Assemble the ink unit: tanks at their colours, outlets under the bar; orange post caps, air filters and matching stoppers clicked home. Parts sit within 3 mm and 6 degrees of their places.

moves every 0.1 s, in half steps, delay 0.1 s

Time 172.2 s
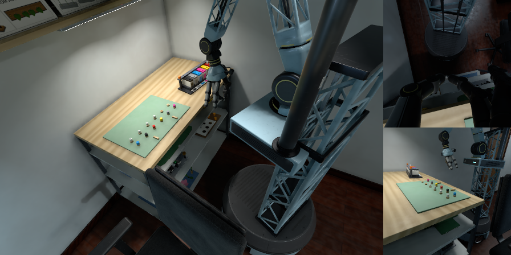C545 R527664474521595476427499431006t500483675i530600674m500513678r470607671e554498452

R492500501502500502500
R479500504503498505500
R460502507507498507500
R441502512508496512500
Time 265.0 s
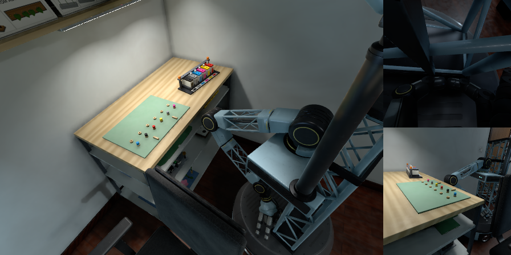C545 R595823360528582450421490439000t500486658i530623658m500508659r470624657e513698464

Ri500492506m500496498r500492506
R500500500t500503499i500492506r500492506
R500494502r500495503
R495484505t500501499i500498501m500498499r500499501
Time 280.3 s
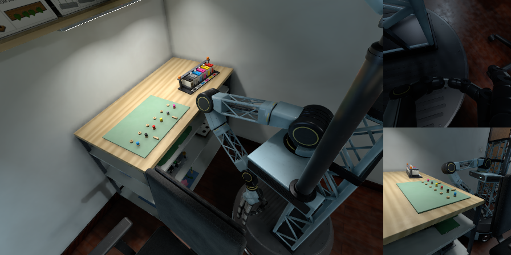C545 R567806374515588454407497463005t500483658i530600674m500511660r470601673e508668470

R484424578486488489500
R482420578491490492500
R483418574499494496500
R483418572502496498500
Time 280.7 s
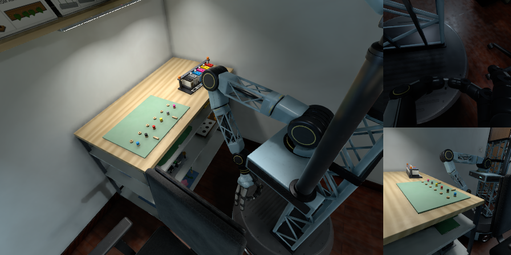C545 R564790390524582449410499456005t500482658i530600674m500511660r470601673e517641482

R481418572504496501500
R481418574
R481418572504498501500
R481418572504498501500
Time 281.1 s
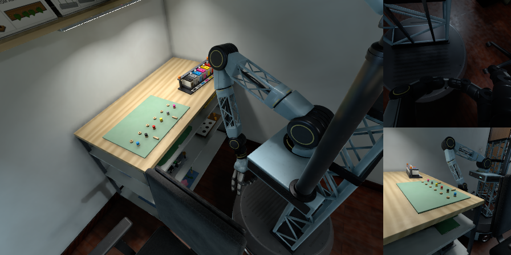C545 R560773405525584451411500454005t500482658i530600674m500511660r470601673e527613484

R479418571506498501500e563378479
R479418571506498503500e566382473
R479416569506500503500
R478416567506504503500
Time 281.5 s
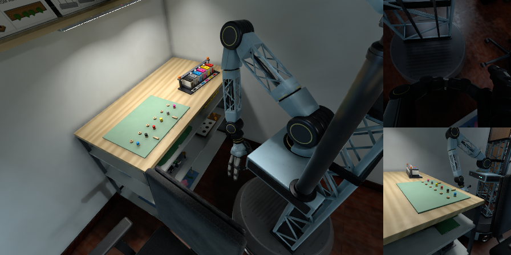C545 R556756420523587455412499453005t500482658i530600674m500511660r470601673e541587481

R476416567508506503500
R476416567508508503500
R474414564509510504500t500503499m500493496
R472414564509512504500
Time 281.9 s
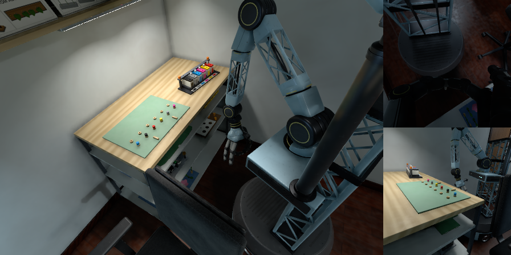C545 R551738434519590459410500457005t500482658i530600674m500511660r470601673e558565473

R471412562511514504500
R471414562511518504500
R472416556511518504500
R472424552511518504500
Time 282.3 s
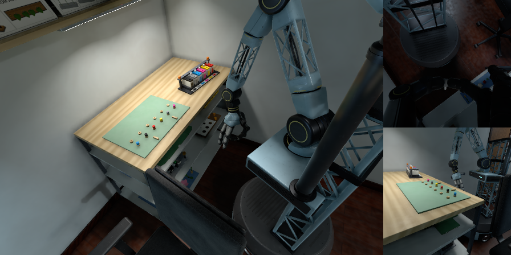C545 R546720447512593466405500467005t500482659i530600674m500510660r470601673e573548459

R476436544512514502500
R480450535508512501500
R486466524506508501500
R491478515504504501500
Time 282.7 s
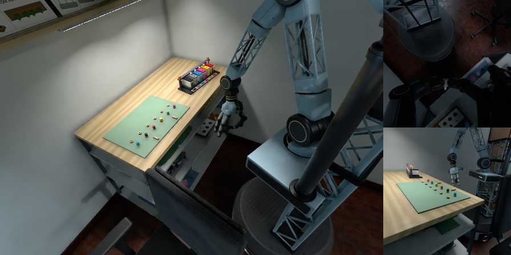C545 R541707455507596472403500477005t500482659i530600674m500510660r470601673e581539446

hold
R498498502
hold
hold
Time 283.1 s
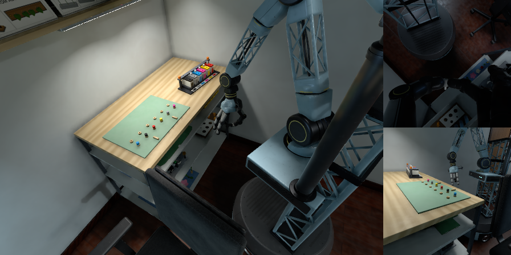C545 R540706457506596473402500478005t500482659i530600674m500510660r470601673e582538444

R500498500
R500492500e499492496
R500482500e498480498
R500468500e498468500
R502456500e500458498
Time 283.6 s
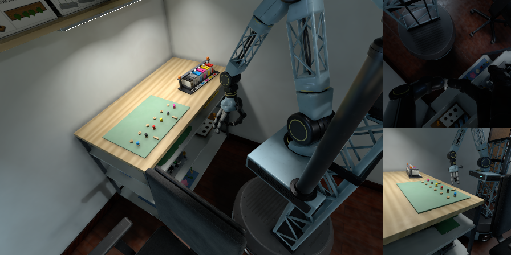C545 R540703457506596473402500478005t500482659i530600674m500510660r470601673e582536443

R500446500e504450491
R500448500e503452492
R500454500e502456498
R500460500e500458502
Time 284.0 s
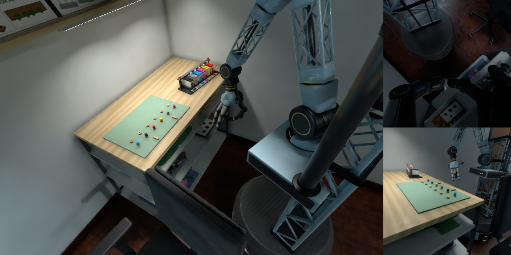C545 R540692457506596473402500478005t500482659i530600674m500510660r470601673e582526441

R500458500e500458500
R500458500e500458500
R500458500e500458500
R500460500e500458502
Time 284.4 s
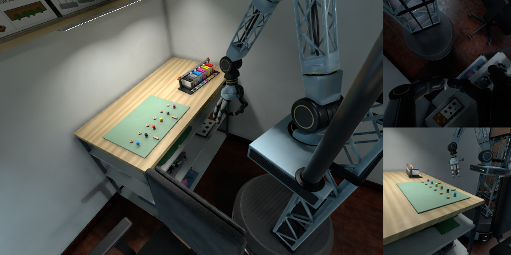C545 R540683457506596473402500478005t500482659i530600674m500510660r470601673e582518441

R500460500e500458502
R500458500e500458500
R500460500e500458500
R500460500e500458500
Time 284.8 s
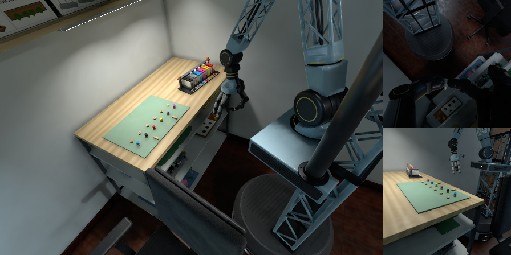C545 R540674457506596473402500478005t500482659i530600674m500510660r470601673e582509442

R500464500e499460506
R500474500e494466511
Re494482509
R500498500
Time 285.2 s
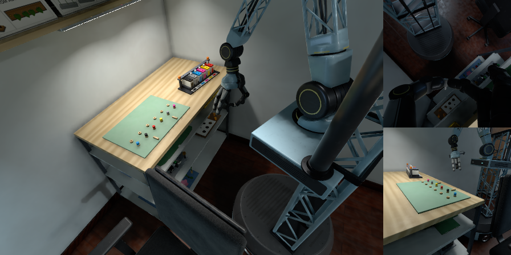C545 R540668457506596473402500478005t500482659i530600674m500510660r470601673e582501443

hold
hold
hold
hold
B508500500
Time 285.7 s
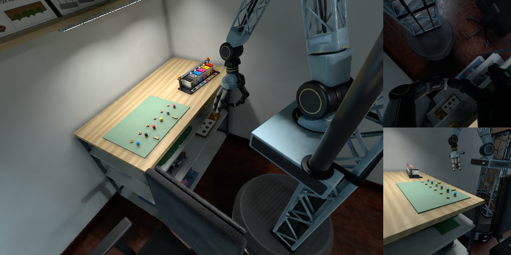C545 R540668457506596473402500478005t500482659i530600674m500510660r470601673e581501443

B522500500
B538500500
B548500501
B550500501
